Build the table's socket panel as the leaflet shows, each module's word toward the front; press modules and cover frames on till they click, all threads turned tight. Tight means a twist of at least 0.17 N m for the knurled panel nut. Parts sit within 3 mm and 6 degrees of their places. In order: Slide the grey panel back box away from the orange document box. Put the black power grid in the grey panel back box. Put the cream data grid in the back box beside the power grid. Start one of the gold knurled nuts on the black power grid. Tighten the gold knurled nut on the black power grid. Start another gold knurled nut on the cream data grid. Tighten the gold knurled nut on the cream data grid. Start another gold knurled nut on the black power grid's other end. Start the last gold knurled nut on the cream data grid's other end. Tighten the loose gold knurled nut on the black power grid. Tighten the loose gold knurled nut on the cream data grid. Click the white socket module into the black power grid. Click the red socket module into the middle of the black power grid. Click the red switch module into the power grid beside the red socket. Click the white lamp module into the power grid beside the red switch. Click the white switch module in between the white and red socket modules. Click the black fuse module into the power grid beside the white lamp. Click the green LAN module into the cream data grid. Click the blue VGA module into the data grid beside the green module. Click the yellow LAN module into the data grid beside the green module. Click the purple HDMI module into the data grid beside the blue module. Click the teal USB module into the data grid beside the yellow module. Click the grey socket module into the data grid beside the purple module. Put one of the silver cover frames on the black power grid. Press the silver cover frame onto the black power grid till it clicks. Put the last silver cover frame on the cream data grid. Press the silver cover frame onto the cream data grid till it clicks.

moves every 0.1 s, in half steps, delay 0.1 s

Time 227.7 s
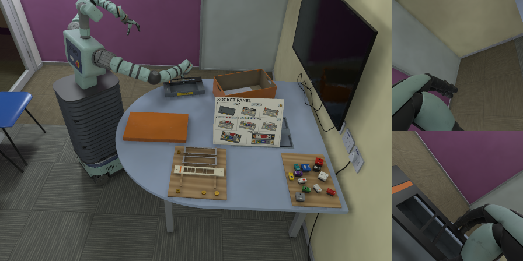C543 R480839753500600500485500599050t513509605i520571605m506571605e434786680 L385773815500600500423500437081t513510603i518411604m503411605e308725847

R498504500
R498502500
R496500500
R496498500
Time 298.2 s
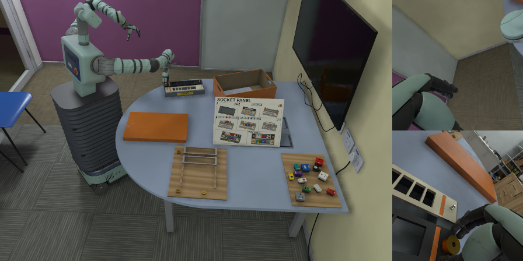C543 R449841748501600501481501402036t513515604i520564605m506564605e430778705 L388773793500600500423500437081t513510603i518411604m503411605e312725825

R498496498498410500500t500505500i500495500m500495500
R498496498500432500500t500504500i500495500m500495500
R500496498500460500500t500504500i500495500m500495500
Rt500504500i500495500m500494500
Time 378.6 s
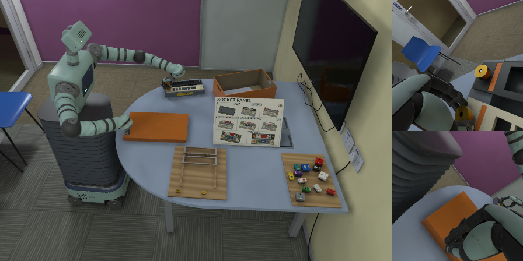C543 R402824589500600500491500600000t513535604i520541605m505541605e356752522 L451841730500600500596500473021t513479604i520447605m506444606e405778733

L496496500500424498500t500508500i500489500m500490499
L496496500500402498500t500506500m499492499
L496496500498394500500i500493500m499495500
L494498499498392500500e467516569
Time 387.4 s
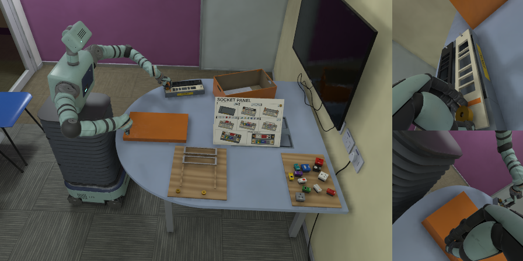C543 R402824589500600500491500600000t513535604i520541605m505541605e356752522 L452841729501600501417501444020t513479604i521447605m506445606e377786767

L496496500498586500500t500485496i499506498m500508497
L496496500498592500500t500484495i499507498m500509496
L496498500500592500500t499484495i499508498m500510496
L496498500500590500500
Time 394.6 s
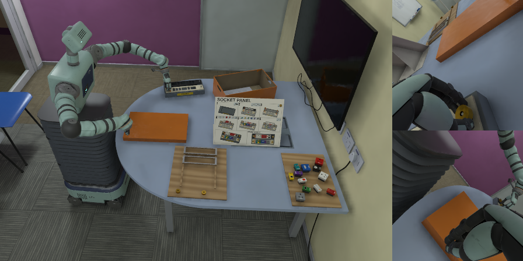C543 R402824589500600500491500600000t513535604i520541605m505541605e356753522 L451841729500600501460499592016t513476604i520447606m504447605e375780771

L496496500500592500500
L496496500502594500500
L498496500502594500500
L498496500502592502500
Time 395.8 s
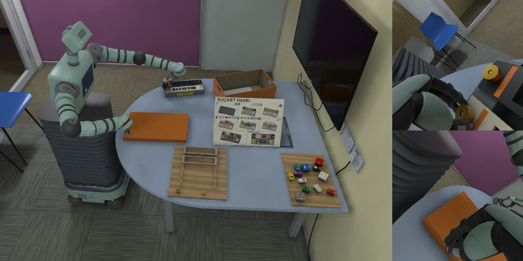C543 R402824589500600501491499600000t513535604i520541605m505541605e356752522 L451841729501600500599499489016t513476604i520447606m506446605e405781733

L498496502502540500500
L498496500500516500500
L498496500500504500500
hold
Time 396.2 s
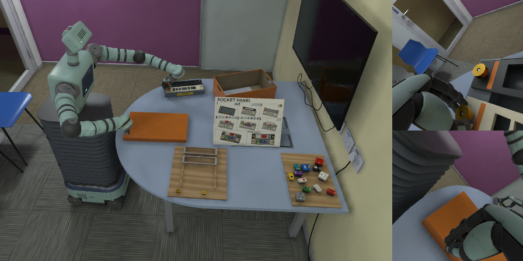C543 R402824589500600500491499600000t513535604i520541605m505541605e356752522 L451841729500600500594500465016t513476604i520447606m506447605e404780735

hold
L498496502500498500500t500491498i499505499m500505499
L496496502500494500500t500501500i500501500m500501500
L496496502500492500500i500499500m500499500
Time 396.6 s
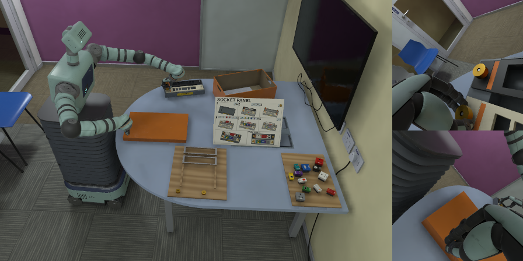C543 R402824589500600500491499600000t513535604i520541605m505541605e356752522 L451841729500600500594500466017t512476604i521447606m506446606e404780735

L498496500500490498500t500501500i500498500m500498500
L498496500500474498500t500501500i500498500
L496496502500450500500t500502500i500498500m500498500
L496498500500424500500t500508500i499490499m500491499
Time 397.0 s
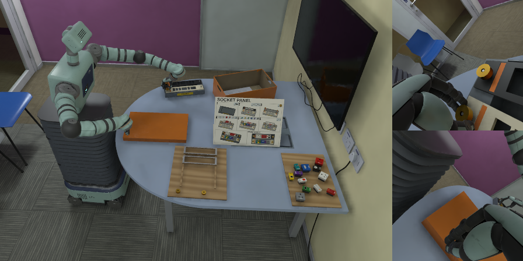C543 R402824589500600500491499600000t513535604i520541605m505541605e356752522 L451841729501600500598500482022t512478604i521444606m506444606e405779734

L496498500500402500500t500508500i499491499m500492499
L494496499498394500500t500506500
L494496501498392498500t500502500i500498500e467512569
L494496501498390498500
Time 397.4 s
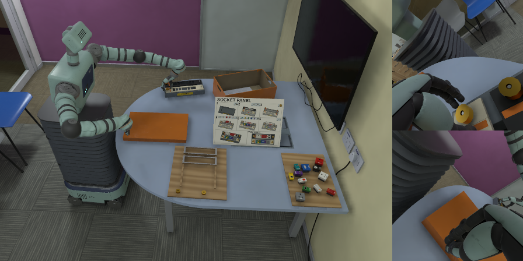C543 R402824589500600501491499600000t513535604i520541605m505541605e356752522 L451842729500600501585500553037t512486604i520436605m506436605e404779736

L496496502498390500500
L498496502498390500500
L498496500498390498500
L498496500498392498500
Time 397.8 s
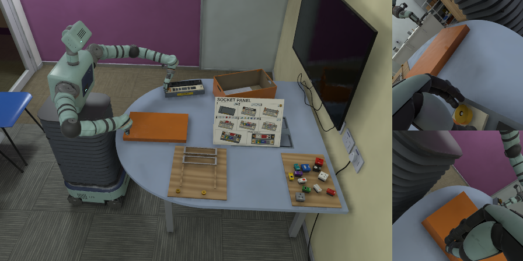C543 R402824590500600500491499600000t513535604i520541605m505541605e356752522 L451842729499600502517499598038t512486604i520435605m506436605e390781757

L498494500498392498500
L496496500498390496500
L496498500498392496500
L496496498498402496500
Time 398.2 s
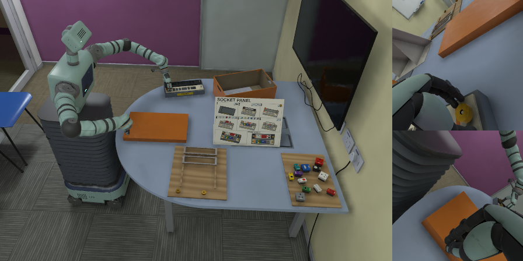C543 R402824590500600500491500600000t513535604i520541605m505541605e356752522 L451842730499600502439498579038t512486604i520435605m506436605e375776772

L494496495498414498500e489482511
L495496491498414498500e486532503
L498496496500402498500e493560491
L500494502500392496500t501494500i500505500m500505500
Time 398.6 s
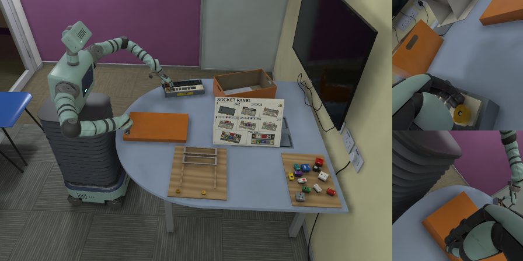C543 R402824589500600500491499600000t513535604i520541605m505541605e356753522 L451842729498600500402498521038t512486604i520435605m506436605e371774775

L500494502500390496500
L500494500502400498500t500495500i500505500m500505500
L500496498504422498500t500496500i500505500m500505500
L498496498504452498500t500496500i500505500m500505500
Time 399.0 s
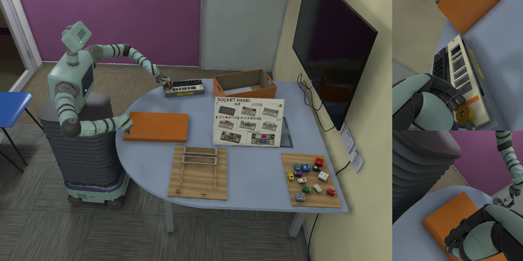C543 R402824589500600500491500600000t513535604i520541605m505541605e356752522 L452841730500600499419500442026t513480604i520441605m506442605e377787767

Li500505500m500505500
Lt500501500i500505500m500505500
L498498500500504500500i500505500m500505500
L498498500500514500500m499500500
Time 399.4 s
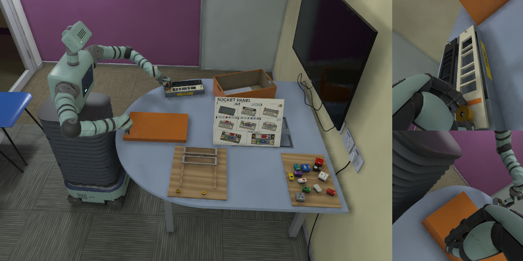C543 R402824589500600500491500600000t513535604i520541605m505541605e356752522 L452841729501600500424501435021t512480605i520446606m506446605e378788765

L496498500500530500500t501492499i499503499m500503499
L496498498500550502500t502484496i498506497m500505497
L496496498500572500500t502480494i498509496m500509496
L496496500500588500500
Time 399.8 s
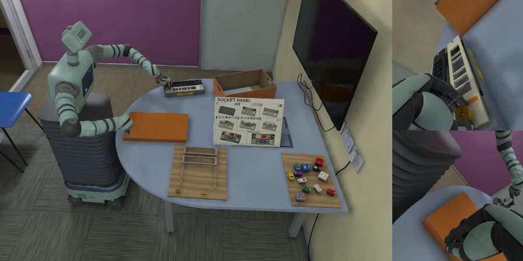C543 R402824590500600500491500600000t513535604i520541605m505541605e356752522 L451842729500600500405500468017t513477604i520447605m506447605e373784771

L496496500500592500500i499511497
L496496498500592500500
L496496498500592500500
L496496500498590502500
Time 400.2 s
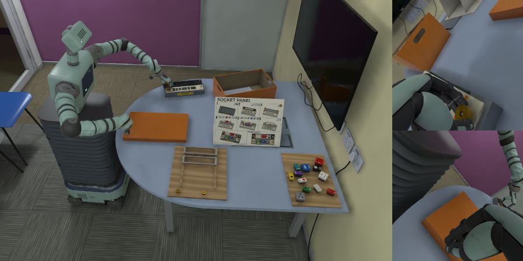C543 R402824590500600500491500600000t513535604i520541605m505541605e356752522 L451842729500600501404499528017t512476604i521447605m506447605e370777775

L498496502498590502500
L498496502500590500500
L496496500498592500500
L496496500498592500500
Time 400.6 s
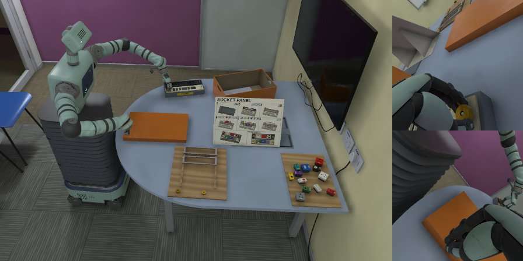C543 R402824589500600500491500600000t513535604i520541605m505541605e356752522 L451842729500600501451499587017t513476604i521447606m506447605e375779772

L496496500500594500500
L496496500500592500500
L496496500502592500500
L496496500502592500500
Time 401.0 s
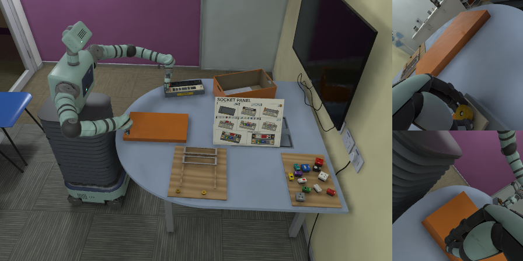C543 R402824589500600500491500600000t513535604i520541605m505541605e356752522 L451842729501600499510501599017t512476604i521447606m506447605e384783763

L496496500502590500500
L496496500504590500500
L496496502504592500500
L496496502504592500500
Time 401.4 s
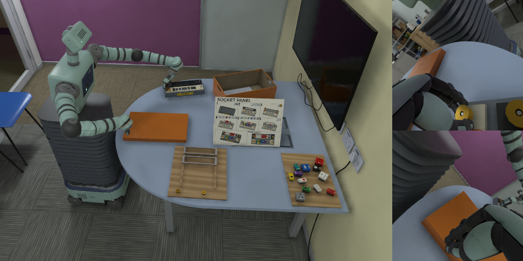C543 R402824589500600500491500600000t513535604i520541605m505541605e356752522 L451842729501600499572500569017t513476604i521447606m506447605e398783746

L496496502504590500500
L498496502504590500500
L498496502504592498500e508496479
L498496502504582498500
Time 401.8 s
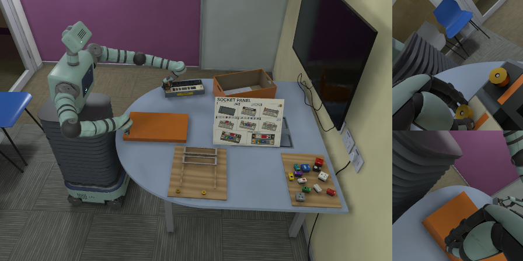C543 R402824589500600501491499600000t513535604i520541605m505541605e356752522 L451842729500600499600500499016t515476604i521447606m505448605e405781732

L498496504502564500500e497490508
L498496504502542500500
L498496504502520498500t497484495i497511496
hold
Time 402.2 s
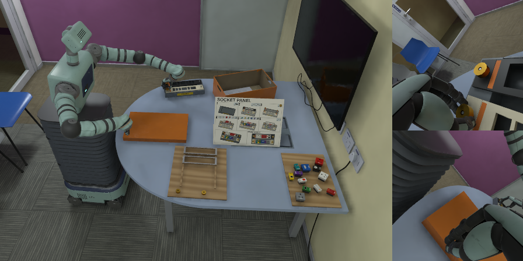C543 R402824589500600501491499600000t513535604i520541605m505541605e356752522 L451842729500600500594500466015t517475604i521447606m505448605e405780734

Lt495484495
hold
Lt497491497i499507498m500504498
Lt500499500i500501500m500501500
Lt500501500i500499500m500499500
Lt500502500i500499500m500498500
Lt500502500i500498500m500498500
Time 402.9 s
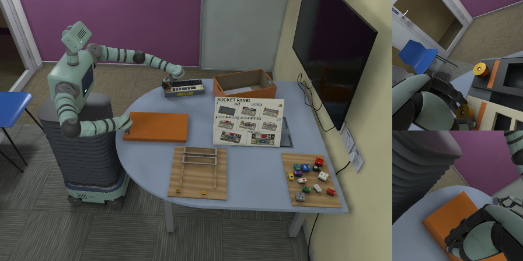C543 R402824589500600501491499600000t513535604i520541605m505541605e356752522 L451841729500600500594500465019t517477604i521445606m504447605e404780735

Lt500502500i500498500m500498500
Lt498506500i500493500m501493500
Lt497505500m501492499
Lt497504500m501494500
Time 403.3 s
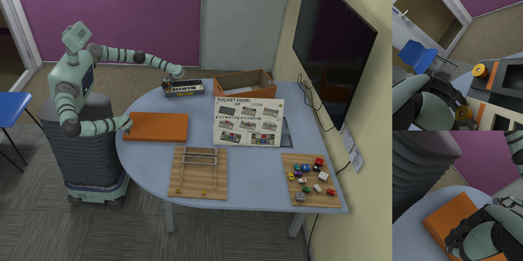C543 R402824589500600500491500600000t513535604i520541605m505541605e356752522 L451842730500600500594500465030t516482604i521439606m505440605e404780735

Lt497501500m500498500
L496496500500490500500
L498496498500470500500t499500500
L498496498500444500500i499500499
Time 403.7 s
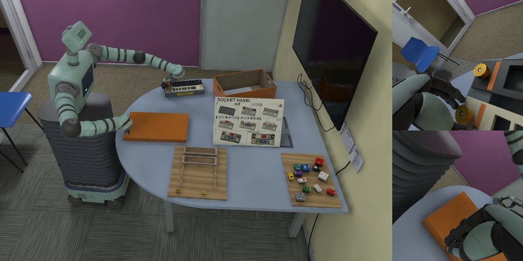C543 R402824589500600500491499600000t513535604i520541605m505541605e356752522 L451841729500600500596500471033t513483604i521437606m505438605e404780735

L496496500498418500500
L496496500498414500500
L494496501500430500500
L494496501500454500500t500496500i500504500m500504500
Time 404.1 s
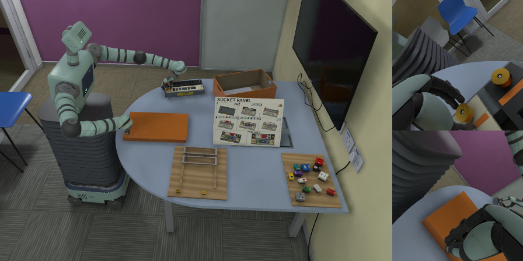C543 R402824589500600501491499600000t513535604i520541605m505541605e356752522 L452842729500600500596500527033t513483604i520438605m505438605e406779732

L496496500500478498500
Lt500496500i500504500m500504500
Lt500496500i500504500m500504500
L494496499i500504500m500504500
